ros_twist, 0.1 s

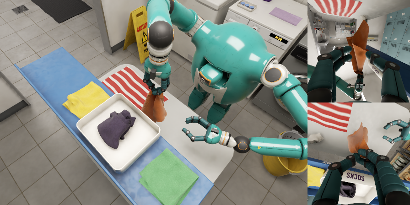R 523 -49 1240, 5 1 -100, -36 93 -1, 0, tips 0 -5 145, 12 6 147, -12 1 145. L 447 88 1031, 35 -93 -9, 94 35 0, 32, tips 0 25 145, 12 -24 146, -12 -24 146. Base. Camera 846 239 1809, -41 -37 -83, -70 72 2

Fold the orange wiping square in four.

right_twist: {linear: {x: 0.000, y: 0.000, z: 0.000}, angular: {x: -0.02, y: -0.01, z: -0.60}}
right_gripper: {position: 0.000}
right_thumb: {thumb_x: 0.000, thumb_y: 0.000, thumb_z: 0.000}
right_index: {index_x: 0.000, index_y: 0.000, index_z: 0.000}
right_middle: {middle_x: 0.000, middle_y: 0.000, middle_z: 0.000}
left_twist: {linear: {x: -0.001, y: -0.008, z: -0.001}, angular: {x: 0.00, y: 0.00, z: 0.00}}
left_gripper: {position: 0.032}
left_thumb: {thumb_x: 0.000, thumb_y: 0.000, thumb_z: 0.000}
left_index: {index_x: 0.000, index_y: 0.000, index_z: 0.000}
left_middle: {middle_x: 0.000, middle_y: 0.000, middle_z: 0.000}
cmd_vel: {linear: {x: 0.000, y: 0.000}, angular: {z: 0.00}}
